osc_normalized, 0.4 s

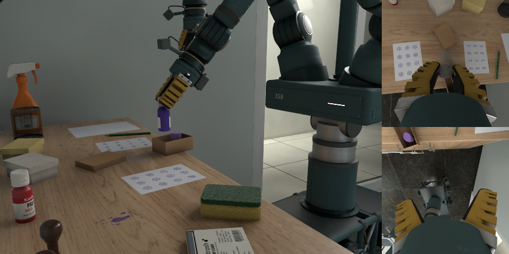R 464 -205 253, 0 0 -100, 0 -100 0, 87. L 668 -43 142, 60 -20 -78, -32 -95 0, 22. Camera 1072 672 268, -54 -81 -23, -83 56 -2

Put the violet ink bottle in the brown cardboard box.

[0.000, -0.001, 0.000, 0.000, 0.000, 0.000, -1.00, -0.123, -0.139, -0.040, 0.000, 0.000, 0.000, 0.62]
